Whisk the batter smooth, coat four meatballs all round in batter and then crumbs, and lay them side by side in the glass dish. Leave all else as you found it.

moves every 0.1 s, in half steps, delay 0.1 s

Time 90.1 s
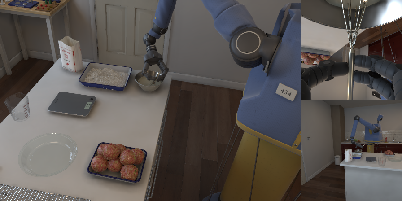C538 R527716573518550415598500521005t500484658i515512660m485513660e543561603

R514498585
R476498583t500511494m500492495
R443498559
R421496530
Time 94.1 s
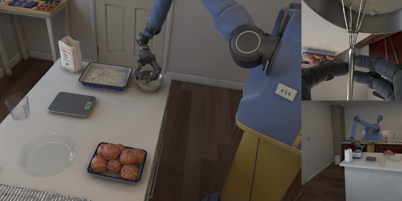C538 R518716569518550415598500521005t500484658i515512660m485512660e541562603

R582498544
R557498570
R511498582
R470498574
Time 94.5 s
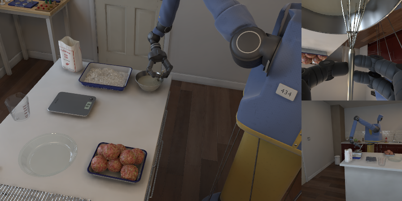C538 R529716582518550415598500521005t500484658i515512660m485513660e547563606

R442498540
R433496507
R455496493t500510495m500491494
hold
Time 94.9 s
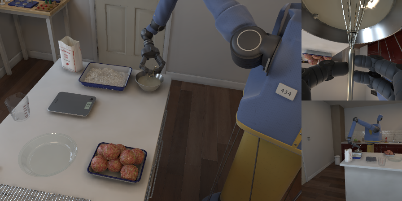C538 R518716587519550415598500522005t500484658i515512660m485513660e549568609

hold
hold
hold
hold
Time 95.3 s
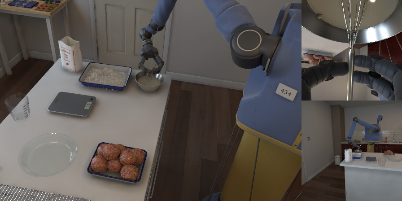C538 R518716587518550415598500521005t500484658i515512660m485512659e549568609

R499498496
hold
hold
hold
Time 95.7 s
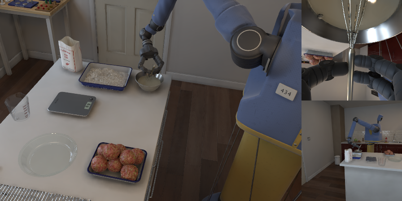C538 R517716587518550415598500521005t500484658i515512660m485512659e549568609

hold
R471498492
R443498480
R447498449
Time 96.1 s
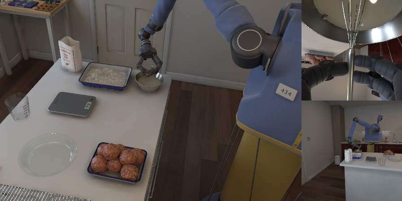C538 R511716586518550415598500521005t500484658i515512660m485512659e548569609

R475498423
R517496416
R558496430
R585496462
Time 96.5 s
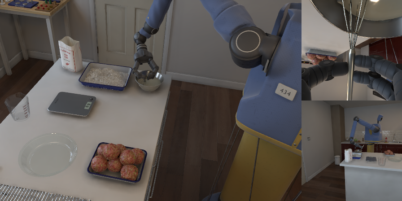C538 R514716570519550415598500521005t500484658i515512659m485512659e542564604

R593496501
R579496544
R554498573
R515500587
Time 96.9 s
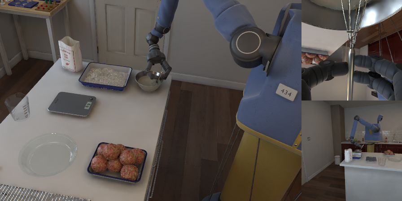C538 R530716577518550415598501521005t500484658i515511659m485513659e545562604

R476498583
R441498560
R420496528
R414498490
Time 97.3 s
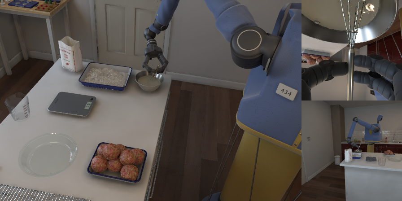C538 R519716591519549415598500521005t500484658i515512660m485512658e551569610

R422498458
R449496427m500492497
R481496412
R524496412
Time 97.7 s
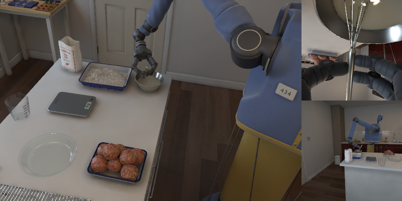C538 R508716578519550415598500522005t500484658i515512660m485512659e545568607

R559496429
R583496463
R592498502
R580498545
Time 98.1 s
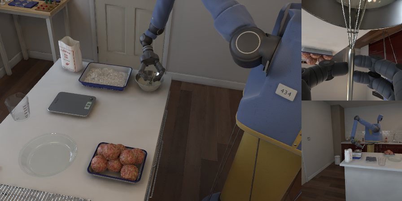C538 R523716570518550415598500521005t500484658i515512659m485512659e543561603

R557498573500500500500
R515498584
R476498583
R441498560
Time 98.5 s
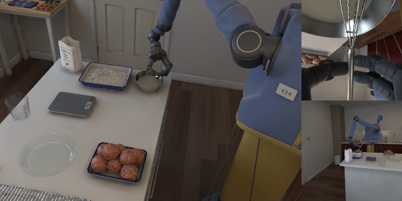C538 R527716587518550415598500521005t500484658i515511659m485513659e550565608

R421496530
R414496490
R422498458
R449498427
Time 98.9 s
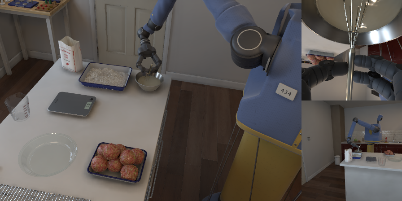C538 R511716587519550415598500521005t500484658i515512660m485512659e549570610

R481496412
R523496413
R559496429
R583496463
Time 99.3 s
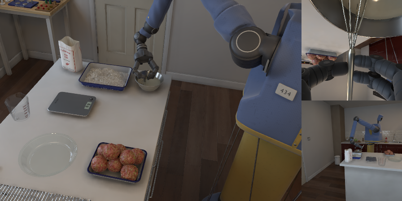C538 R514716570518550416598500521005t500484658i515511659m485512659e543563604

R593498501
R581498543
R555498571
R515498587
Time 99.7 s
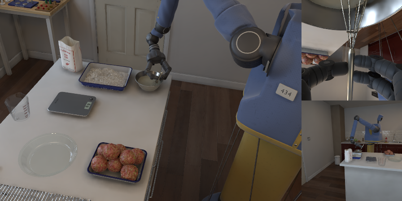C538 R530716577517550415598500520005t500484658i515511659m485512659e546562605

R476498583
R441498560
R420496528
R414496490
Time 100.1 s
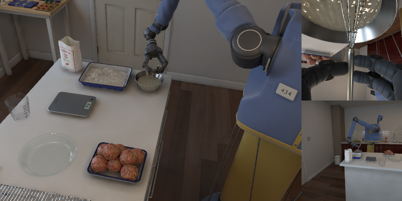C538 R519716591518550415598500521005t500484658i515511660m485512659e552568610

R422498458
R454498430
R490496419
R532496432
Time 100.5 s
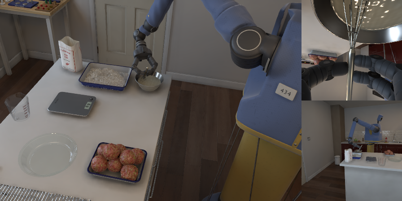C538 R509716579519550415598500521005t500484658i515511659m485512659e546567607

R558496457
R545496480
hold
hold
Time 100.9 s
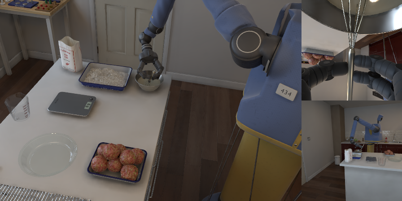C538 R517716573518550415598500521005t500484658i515511659m485512659e545563605

hold
hold
hold
R503496494
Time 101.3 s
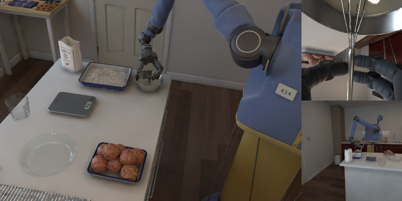C538 R516716573518550415598500521005t500484658i515511659m485512659e544563605

Ri500491495m500492495
hold
hold
R503490503
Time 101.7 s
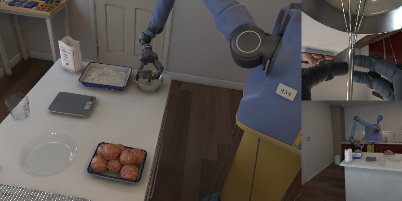C538 R517716573518550415598500521005t500484658i515512659m485512659e544563605

R504480510
R505464517
R506450521
R509440522
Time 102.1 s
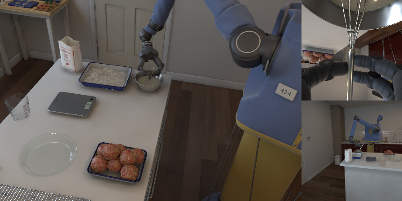C538 R517709577518550415598500521005t500484658i515512659m485512659e548558604

R507438516
R504450510
R503466506
R500482500
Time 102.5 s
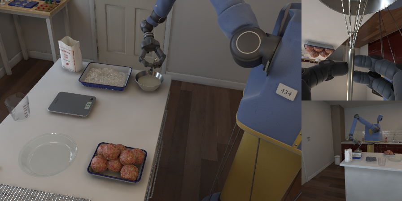C538 R518699580518550416598500521005t500484658i515512659m485512659e554552603

hold
hold
hold
hold
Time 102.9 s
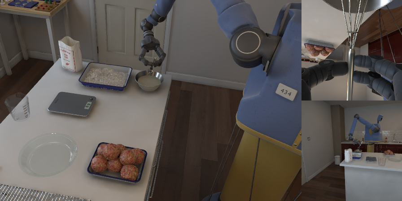C538 R518699580518550415598500521005t500484658i515512659m485512659e555551603

hold
hold
hold
hold
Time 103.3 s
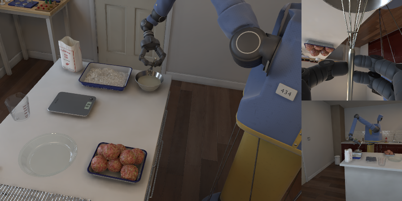C538 R518699580518550415598500521005t500484658i515512659m485512659e555551603

hold
hold
hold
hold
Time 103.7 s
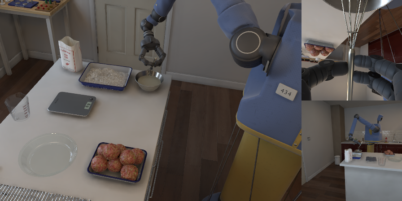C538 R518699580518550415598500521005t500484658i515512659m485512659e555551603

hold
hold
R496500490507496499500
R489504483514492498500
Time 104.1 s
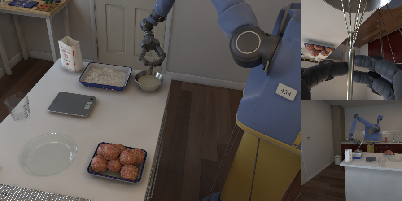C538 R518699580519551416598500522005t500484658i515512659m485512659e552550601

R485506475520488495500
R484506474521486494500e415478435
R484508474521484494500e426478435
R487508474520484495500e433482437
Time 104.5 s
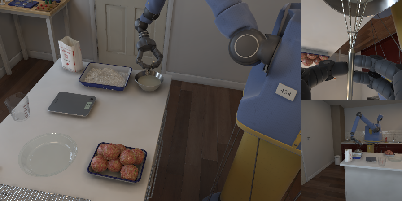C538 R515701575529562427595492531005t500484658i515512659m485512659e535543586

R485508473523484495500e430484431
R483512470523482495500e430484428
R479512465524480497500e436488428
R477514464524478497500e442492431
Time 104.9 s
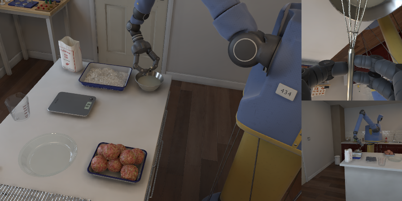C538 R511705570540571443589482541005t500484658i515512659m485512659e522538570

R476516460524474497500e443494430
R467524446527464500500e440498424
R459532432530454505500e440504424
R451538418529444511500e446514439
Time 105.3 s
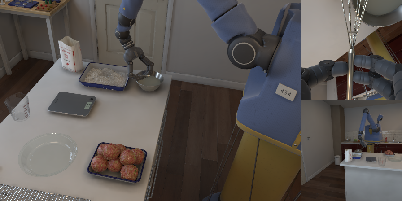C538 R504711560552580470576473559005t500484658i515512659m485512659e511535554

R444544405526436517500e452528463
R441548399520430522500e454542480
R443548400515428527500e449540468
R447546407506432536500
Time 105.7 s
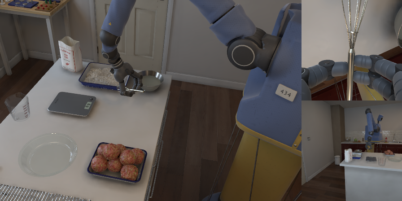C538 R492721540545589507544471585005t500484658i515512659m485512659e502541546

R451544415494438544500t500511493i500491496m500492496
R459542426484446548500
R467538438474454549500
R475538452473464541500
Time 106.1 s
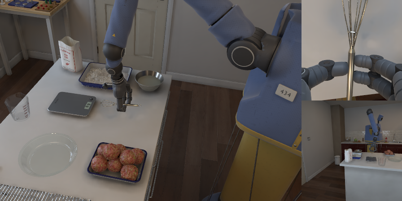C538 R481731525510599511512488599005t500484658i515512660m485512659e500543546

R483542470478476532500
R489546483487488521500
R497546491493496510500
R502538496
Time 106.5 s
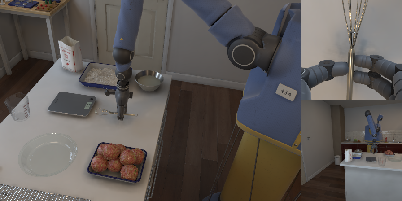C538 R478741520495600501500499600005t500484658i515512660m485512659e498551552

R503526500
R504514502
R504506502
hold
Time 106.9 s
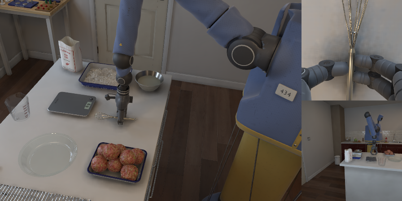C538 R478746520494600500501500600005t500484658i515512660m485512659e496555554

hold
hold
hold
R501498501
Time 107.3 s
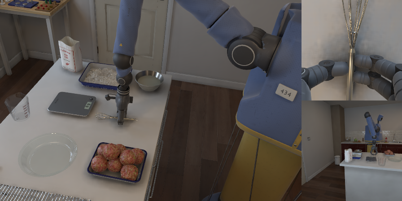C538 R478746520494600500501500600005t500484658i515512660m485512659e496555554

R503498503
hold
hold
hold
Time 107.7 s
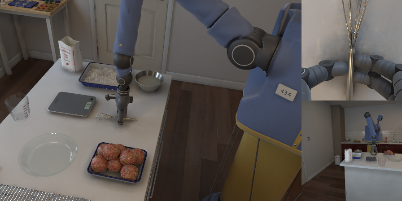C538 R478746520494600500501500600005t500484658i515512660m485512659e496556554

hold
R503496500t500506497i500495498m500496498
R503494500t500501500i500499500m500499500
Rt500499500i500501500m500501500
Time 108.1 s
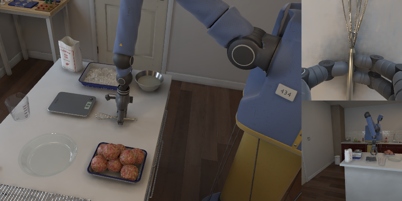C538 R478746520494600500501500600006t500484659i515512660m485513659e496555554

Rt500497500i500503500m500502500
R503492500t500497499i500504499m500504499
R501486501t500493500i500509499m500507499
R504474502t500491500i500511500m500511500
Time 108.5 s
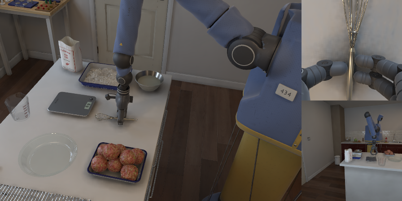C538 R478744520494600500501500600014t500480658i515516660m485517659e496554553

R504460502t500493500m500509501
R503442500
R503432500t500499500
R503440500
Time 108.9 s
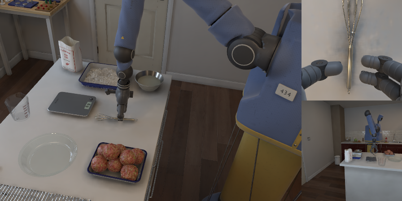C538 R478734520494600500501500600030t500473658i515525660m485525660e502544552

R503456500
R503478500
R501492501
hold
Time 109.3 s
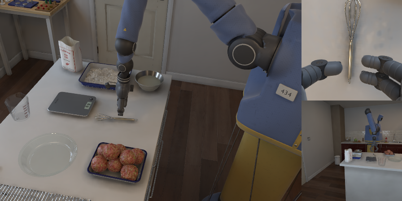C538 R478728520494600500501500600030t500473658i515525660m485525660e506539551

hold
hold
Rt500493508i500508507m500508508
Rt500475517i500528517m500528518
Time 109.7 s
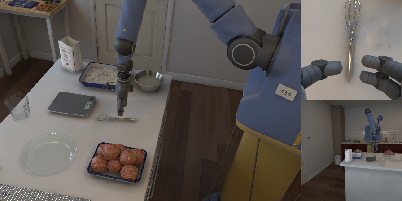C538 R478728520494600500501500600033t500472660i515527661m485526661e506538551

Rt500450520i500550519m500551519
Rt500445511i500556510m500556510
hold
Rt500480497i500519498
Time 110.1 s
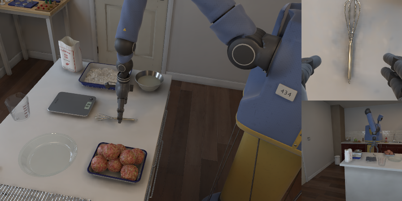C538 R478728520494600500501500600147t500415679i515584679m485584679e506538551

Rt500493498i500506499m500506499
hold
R501496499t500503499i500496500m500496500
R502490490t500511500i500488500m500488500
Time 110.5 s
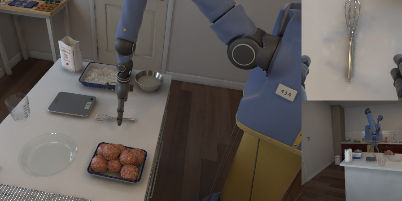C538 R478728520494600500501500600152t500409677i515589678m485589678e506538551

R502480476t500511500
R500464456500504500500t500511499i500490499m500490499
R498450436t500508499i500490499m500490499
R497438418500506497500t500506500i500489500m500489500e505472468
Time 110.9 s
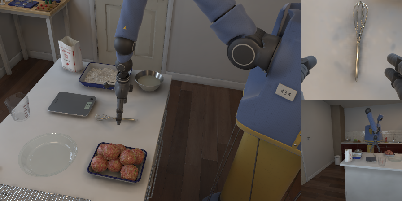C538 R477722511494600500503500600129t500423677i515575678m485575678e507534548

R496436405500508497500t500506500i500488500m500488500e503472462
R495444398500508497500t500506500i500488500m500488500e494484462
R494458394499508496500t500507500i500489500m500489500e483498461
R493474389497508497500t500508500i500495500m500495500e468512456
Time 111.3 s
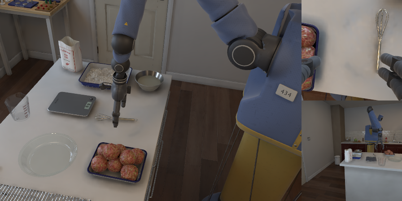C538 R476710490496600501509499600108t500431677i515561678m485561678e507529538

R494486385497508497500t500508500i500496500m500496500e457522450
R496492381497508497500t500509500e452528446
R494494382497510497500t500499500i500496500m500496500e454530442
R497494394499508499500t500508500i500489500m500489500
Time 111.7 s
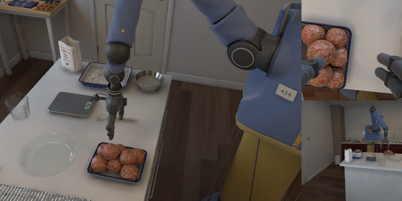C538 R474709465499600501515499599096t500439677i515557678m485557678e498533525

R499494411499506499500t500503500i500499500m500499500
R499494438499504499500t500509500i500496500m500496500
R500496462497504500500t500500499i500505500m500505500
R502496482497502500500t500499500
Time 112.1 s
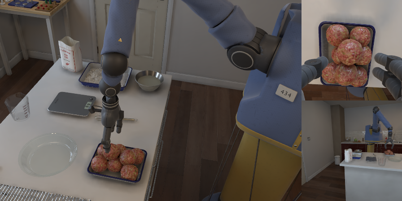C538 R473708450500600501519499598086t500445677i515552678m485553678e494536516

hold
hold
hold
R500504503497496491500i500499500m500499500
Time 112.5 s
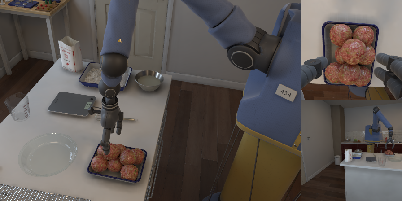C538 R473708449500600500519500598092t500442677i515556678m485556678e493536515

R497514506496492481500t500504500i500497500m500497500
R494530511496488466500t500502500i500499500m500499500
R492542512493484454500t500504500i500497500m500497500
R491550511493486452500t500500499i500501500m500501500e448578485
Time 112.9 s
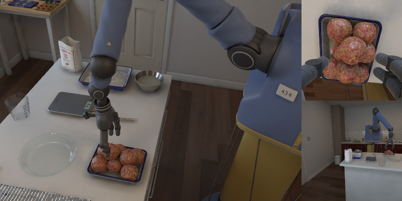C538 R473714451523597498511499599088t500444677i515554678m485554678e487545518

R496554507494492459500t500500499i500501500m500501500e449578471
R501550504498496474500t500499500i500501500m500501500e459568473
R504542502498498489500e470552482
R506528503e481536491
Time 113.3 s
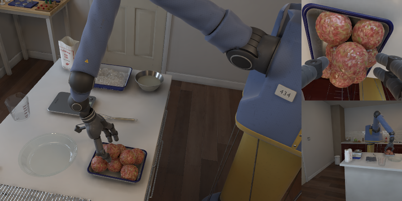C538 R472726452544590497506500600088t500444676i515555678m485555678e479558513

R504514502500500500500
R503504500
hold
hold
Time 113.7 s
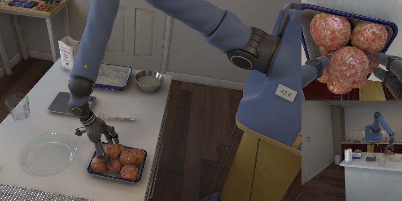C538 R472728452544590497506500600088t500444677i515555678m485555678e478560512

Rt500504500i500496500m500496500
Rt500512500i500488500m500488500
Rt500512500i500488500m500488500
Rt500512500i500488500m500488500
